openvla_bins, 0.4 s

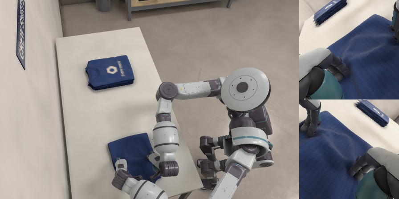R 26 423 1514, -4 60 80, -41 -74 53, 89, tips 21 5 153, 30 115 154, 6 115 154. L -162 450 1481, -5 60 79, 24 78 -58, 89, tips 22 -7 153, 30 -117 154, 6 -116 154. Base. Camera 1509, 6 -57 -82

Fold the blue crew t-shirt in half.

130 132 126 128 128 128 216 128 124 128 128 131 128 128 131 129 129 131 125 128 128 128 217 128 132 128 127 126 128 129 125 129 128 128 128
